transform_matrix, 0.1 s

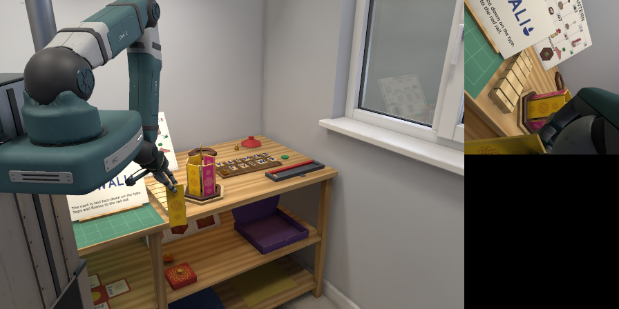R 135 405 196, 42 21 -88, -37 93 4, 0, tips 15 39 123, 20 52 125, 4 53 125. Base. Camera 438 -630 729, -10 93 -37, 100 10 -1
matrix: -0.828 -0.368 0.423 0.135 -0.305 0.929 0.210 0.405 -0.470 0.045 -0.881 0.196; gripper: 0.000; thumb: 0.015 0.039 0.123; index: 0.020 0.052 0.125; middle: 0.004 0.053 0.125
base: 0.000 0.000 0.000

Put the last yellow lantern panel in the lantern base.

matrix: -0.828 -0.367 0.424 0.135 -0.305 0.929 0.210 0.406 -0.471 0.044 -0.881 0.196; thumb: 0.017 0.052 0.119; index: 0.020 0.044 0.122; middle: 0.005 0.048 0.123
base: 0.004 0.000 0.015
